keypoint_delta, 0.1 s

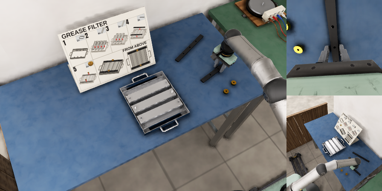R 431 1090 819, 0 100 0, -63 0 77, 30. Base. Camera 1113, 3 86 51, 100 -3 0

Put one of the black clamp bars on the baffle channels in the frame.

R500509500500500500500499500 B500500500
